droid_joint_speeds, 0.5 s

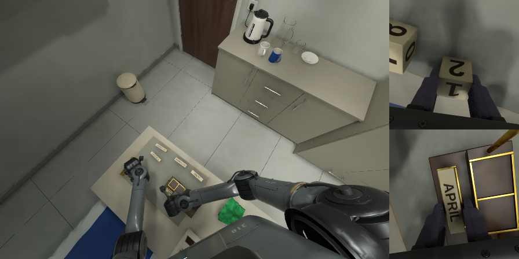R joints 13 0 -87 70 -7 -65 -113, 198 131 44, 18 9 -98, 46 -89 0, 30. L joints 6 5 -17 64 38 -86 118, 368 284 48, -26 22 -94, -65 -76 0, 44. Torso joints 662. Base. Camera 211 -23 989, 33 -15 -93, -41 -91 0

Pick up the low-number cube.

[0.00, 0.02, 0.01, 0.06, -0.01, -0.04, 0.00, 0.69, 0.00, 0.02, -0.01, 0.06, 0.03, -0.07, 0.00, 0.62, 0.000, 0.000, 0.000, 0.000]
